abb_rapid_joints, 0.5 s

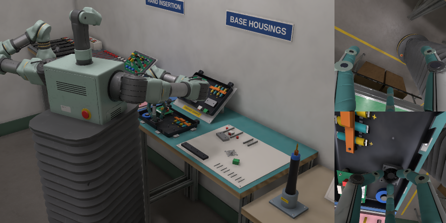R joints 72 23 -85 104 -144 113 84, 452 -61 815, 1 0 -100, -76 65 -1, 34, tips 0 -25 147, 22 12 146, -22 12 147. L joints 113 97 -79 138 -127 151 -72, 219 421 1041, 0 0 -100, 56 -83 0, 142, tips 0 82 147, 71 -41 147, -71 -41 147. Torso joints 329. Base. Camera -1076 -988 1711, 78 44 -44, 48 -88 -2
T_ROB_R: MoveAbsJ [72.3,22.9,-84.7,104.3,-143.6,112.8,83.5], vmax, fine, tool0;
T_ROB_R: g_MoveTo 33.9;
T_ROB_R: Set_thumb [0.0,-25.0,146.6];
T_ROB_R: Set_index [21.6,12.3,146.3];
T_ROB_R: Set_middle [-21.8,12.4,146.7];
T_ROB_L: MoveAbsJ [113.2,96.7,-78.8,138.4,-127.5,150.9,-71.6], vmax, fine, tool0;
T_ROB_L: g_MoveTo 142.1;
T_ROB_L: Set_thumb [0.0,82.0,146.6];
T_ROB_L: Set_index [71.1,-41.0,146.5];
T_ROB_L: Set_middle [-71.1,-41.0,146.5];
Set_torso [329.2];
Set_base [0.0,0.0,0.0];

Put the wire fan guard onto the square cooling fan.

T_ROB_R: MoveAbsJ [75.7,23.0,-83.6,105.6,-141.4,115.4,83.3], vmax, fine, tool0;
T_ROB_R: g_MoveTo 34.2;
T_ROB_R: Set_thumb [0.0,-24.9,146.7];
T_ROB_R: Set_index [21.9,12.5,146.6];
T_ROB_R: Set_middle [-21.6,12.7,146.8];
Set_base [0.1,-0.1,0.0];
